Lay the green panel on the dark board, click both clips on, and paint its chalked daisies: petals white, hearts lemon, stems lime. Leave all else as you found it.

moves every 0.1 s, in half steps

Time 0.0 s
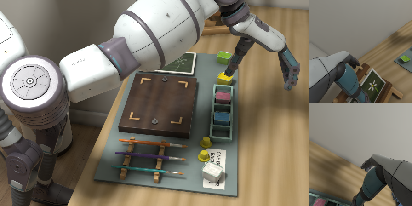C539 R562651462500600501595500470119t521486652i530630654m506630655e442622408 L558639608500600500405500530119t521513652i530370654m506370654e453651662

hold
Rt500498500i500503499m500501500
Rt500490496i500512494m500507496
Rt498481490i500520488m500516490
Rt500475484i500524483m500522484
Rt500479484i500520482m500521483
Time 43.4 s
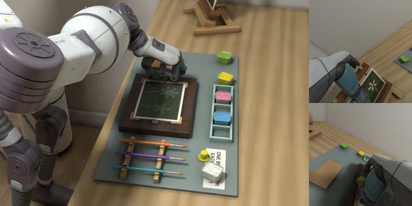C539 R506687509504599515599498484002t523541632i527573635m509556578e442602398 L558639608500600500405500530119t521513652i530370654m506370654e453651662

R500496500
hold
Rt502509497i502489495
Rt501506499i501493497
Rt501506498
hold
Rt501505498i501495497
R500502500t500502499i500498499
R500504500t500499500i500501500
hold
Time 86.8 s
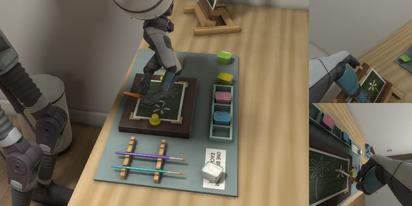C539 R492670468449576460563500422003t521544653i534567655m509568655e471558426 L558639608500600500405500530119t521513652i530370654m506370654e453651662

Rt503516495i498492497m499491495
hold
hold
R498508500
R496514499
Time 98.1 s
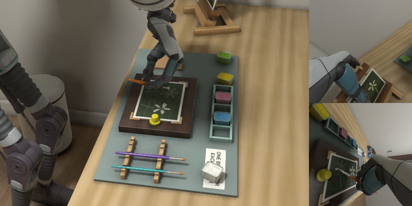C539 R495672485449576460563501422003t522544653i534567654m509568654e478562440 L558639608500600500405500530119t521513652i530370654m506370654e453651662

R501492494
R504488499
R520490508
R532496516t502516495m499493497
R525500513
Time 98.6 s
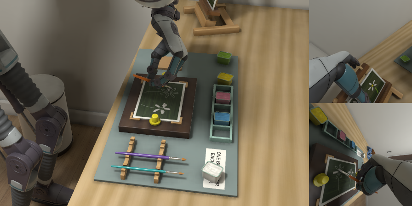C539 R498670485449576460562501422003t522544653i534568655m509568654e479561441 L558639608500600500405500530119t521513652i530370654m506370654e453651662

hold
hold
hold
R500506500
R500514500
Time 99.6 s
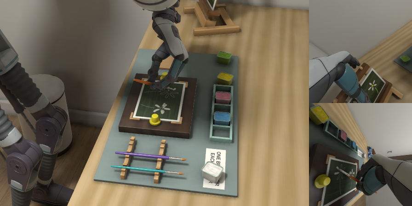C539 R498672484449576460563501422003t522544653i534568655m509569654e478562440 L558639608500600500405500530119t521513652i530370654m506370654e453651662

R492500491
R495494495
R502486498
R519488492
R532496485
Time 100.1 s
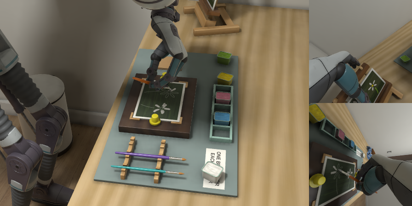C539 R498670482449576460563501422003t522544653i534568655m509569654e478560439 L558639608500600500405500530119t521513652i530370654m506370654e453651662

R524500487
hold
R502500500
hold
R500502500
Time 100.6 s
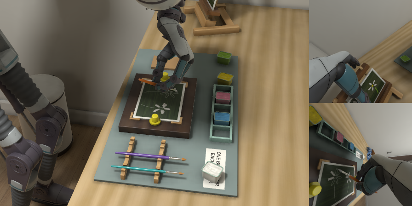C539 R501670481449576460562501422003t522544653i534568655m509569654e477560438 L558639608500600500405500530119t521513652i530370654m506370654e453651662

R500508500
R500514500502500500500
R494510499
R490504500
R486500501
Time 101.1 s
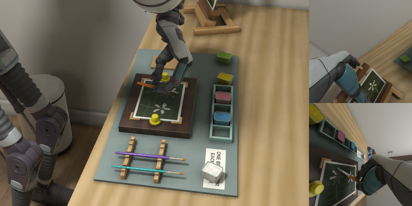C539 R500672481449577460563501422003t522544653i534568655m509569654e477561438 L558639608500600500405500530119t521513652i530370654m506370654e453651662

R486500501
R486500503
R488500502
R494494501
R500486498
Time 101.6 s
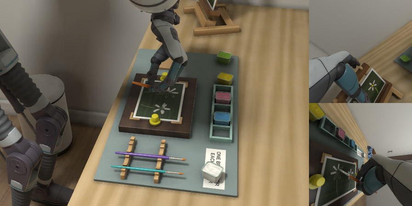C539 R497671481449577460563501422003t522544653i534568655m509569654e477561437 L558639608500600500405500530119t521513652i530370654m506370654e453651662

R505488483
R505496466
R505500473
R502500489
hold
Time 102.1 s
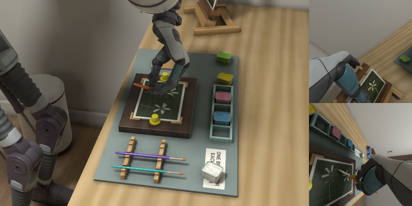C539 R498670476449577461562501422003t522544653i534568655m509569654e475559434 L558639608500600500405500530119t521513652i530370654m506370654e453651662

hold
hold
hold
R500508498
R500514500
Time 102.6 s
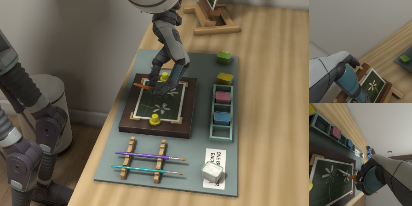C539 R498670476449576460562501422003t522544653i534568655m509569654e475559434 L558639608500600500405500530119t521513652i530370654m506370654e453651662

R496512503
R495504507
R494502509
R492500512
R493500514
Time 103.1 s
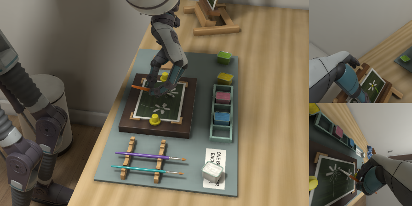C539 R497672478449577460562501422003t522544653i534568655m509569654e476561435 L558639608500600500405500530119t521513652i530370654m506370654e453651662

R494498511i498491496
R498494509
R498488500
R487490486
R478496474
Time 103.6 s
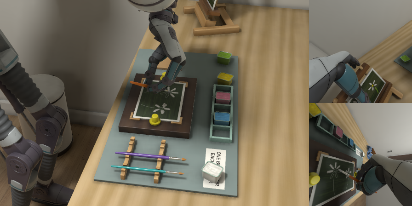C539 R495670479449576460563501422003t522544653i534567654m509569654e475560434 L558639608500600500405500530119t521513652i530370654m506370654e453651662

R483500477
hold
R500498500
R501498504498500500500
R500500502
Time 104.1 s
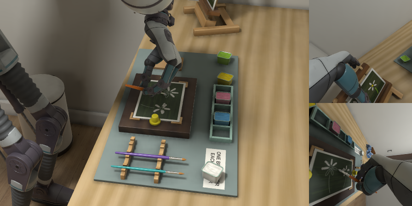C539 R493670476449576460562501422003t522544653i534567654m509569654e474559432 L558639608500600500405500530119t521513652i530370654m506370654e453651662

hold
R500508500
R500512502
R501512504
R502504508
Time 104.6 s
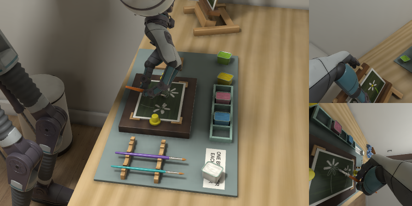C539 R493672476449576460562501422003t522544653i534567654m509569654e475561433 L558639608500600500405500530119t521513652i530370654m506370654e453651662

R502502512
R504500511
R504500511
R504498511
R504494509
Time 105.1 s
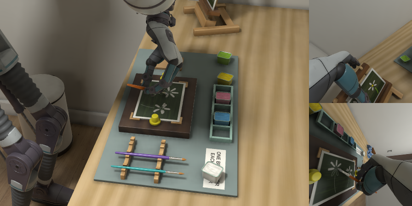C539 R494672479449576460562501422003t522544653i534567654m509569654e476561435 L558639608500600500405500530119t521513652i530370654m506370654e453651662

R499488504
R482490502
R465496501e497492496
R473500499
R490498500
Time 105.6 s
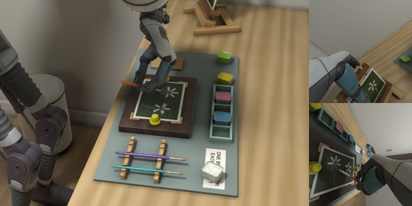C539 R489670480449576460563501422003t522544653i534567654m509569654e476559435 L558639608500600500405500530119t521513652i530370654m506370654e453651662

hold
hold
hold
hold
R500508500
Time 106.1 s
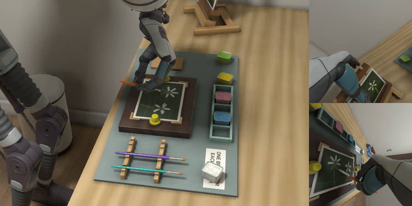C539 R489670480449576460562501422003t522544653i534567654m509569654e476559435 L558639608500600500405500530119t521513652i530370654m506370654e453651662

R500514498
R504512499
R509506502
R511502504t503516495i498492497
R513500503
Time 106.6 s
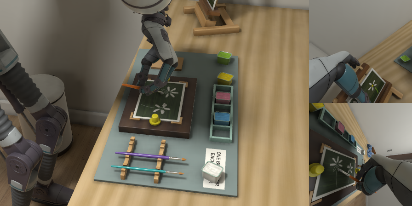C539 R491672480449576460562501422003t522544653i534567654m509569654e476561436 L558639608500600500405500530119t521513652i530370654m506370654e453651662

R513498503
R513498503
R509492502
R501488506
R489490517
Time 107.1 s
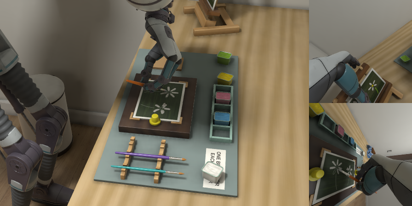C539 R493670482449576460562501422003t522544653i534568654m509569654e477560437 L558639608500600500405500530119t521513652i530370654m506370654e453651662

R479496527
R484500522
R494500509
hold
hold
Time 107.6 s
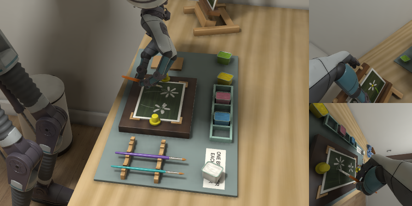C539 R490670485449576460563501422003t522544653i534568654m509569654e478561439 L558639608500600500405500530119t521513652i530370654m506370654e453651662

R500508500
R500514500
R504512497
R507504493
R508500490
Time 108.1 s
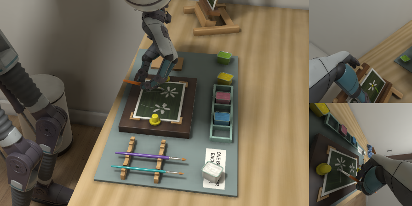C539 R491672484449576460563501422003t522544653i534567654m509569654e478562439 L558639608500600500405500530119t521513652i530370654m506370654e453651662

R510500490
R511500492
R511498494
R507492496
R504486497
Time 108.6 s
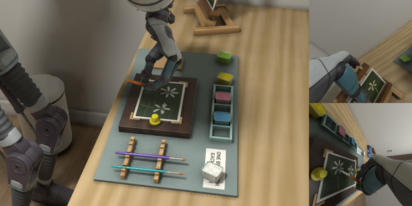C539 R494671483449576460562501422003t522544653i534568654m509569654e477561438 L558639608500600500405500530119t521513652i530370654m506370654e453651662

R499482486
R498482470
R496488460
R496494462
R499498476
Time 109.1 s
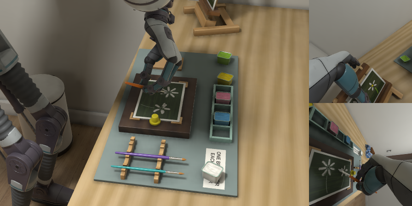C539 R493668475449576460562501422003t522544653i534568654m509569654e474557432 L558639608500600500405500530119t521513652i530370654m506370654e453651662

R501498494
hold
hold
hold
hold
